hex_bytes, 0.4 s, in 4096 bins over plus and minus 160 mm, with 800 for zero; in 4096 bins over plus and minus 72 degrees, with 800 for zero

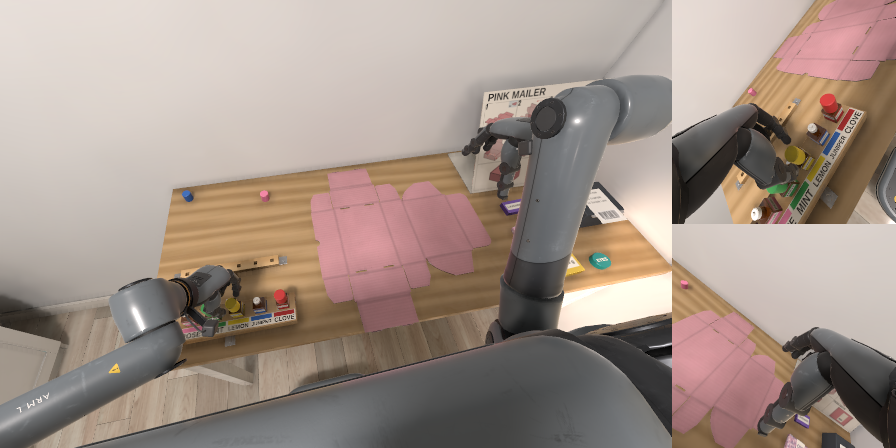R 291 391 387, 0 100 0, -21 0 98, 96, tips 17 -13 122, 29 106 123, 6 107 125, -18 107 121. L -241 610 203, -2 99 -11, -23 -11 -97, 18, tips 17 -22 123, 26 -70 125, 6 -44 75, -13 -40 66. Base. Camera 712, 0 83 56, 100 0 0

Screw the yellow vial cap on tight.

80080080080080080000080080080080080080080080080080080080080982285A7FE88D2D4CEC800800800800800800800800800800800800800800800
